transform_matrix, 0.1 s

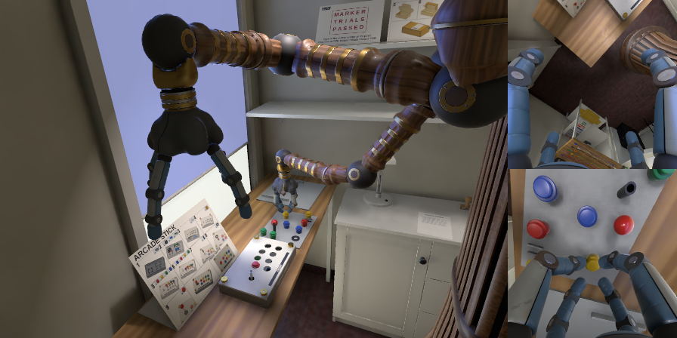R 699 -364 920, 0 0 -100, 90 -45 0, 37, tips 0 -28 178, 28 0 179, 0 28 179, -29 0 179. L 526 486 1450, 0 0 -100, 0 -100 0, 195, tips 0 110 179, 110 0 179, 0 -110 179, -110 0 179. Base. Camera 173 873 1722, 45 -80 -39, -88 -46 -7
right matrix: 0.446 0.895 -0.001 0.699 0.895 -0.446 0.000 -0.364 0.000 -0.002 -1.000 0.920; gripper: 0.037; thumb: 0.000 -0.028 0.178; index: 0.028 0.000 0.179; middle: 0.000 0.028 0.179; ring: -0.029 0.000 0.179
left matrix: 1.000 0.000 -0.002 0.526 0.000 -1.000 0.001 0.486 -0.002 -0.001 -1.000 1.450; gripper: 0.195; thumb: 0.000 0.110 0.179; index: 0.110 0.000 0.179; middle: 0.000 -0.110 0.179; ring: -0.110 0.000 0.179
base: 0.000 0.000 0.000

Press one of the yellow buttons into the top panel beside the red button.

right matrix: 0.446 0.895 -0.001 0.700 0.895 -0.446 0.000 -0.364 0.000 -0.001 -1.000 0.917; ring: -0.028 0.000 0.178
left matrix: 1.000 -0.001 -0.001 0.526 -0.001 -1.000 0.001 0.486 -0.001 -0.001 -1.000 1.450
